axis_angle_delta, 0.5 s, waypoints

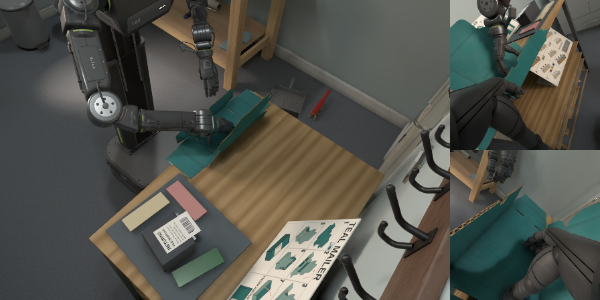R 475 -40 834, 0 2 -100, 10 100 2, 76, tips 13 -5 104, 18 83 105, 2 84 105, -10 83 102, -24 83 88. L 292 92 864, 3 -1 -100, -84 55 -3, 81, tips 13 11 103, 18 -89 104, 4 -90 105, -11 -90 102, -24 -88 86. Base. Camera 928 -660 1868, -31 47 -83, 77 64 7

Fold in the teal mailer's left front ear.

right position: 0.0 -0.1 -0.9; rotation: -0.92 0.38 0.00 1.1; gripper: 6.1; thumb: -0.3 0.3 0.1; index: 0.0 0.0 0.0; middle: 0.0 -0.5 0.2; ring: 0.0 0.0 0.0; little: 0.1 0.0 0.0
left position: 1.9 6.2 -3.4; rotation: -0.46 -0.88 -0.09 18.9; thumb: 0.1 0.0 0.0; middle: 0.0 0.0 0.0; little: -0.1 -0.1 -0.1
base: 0.0 0.0 0.0
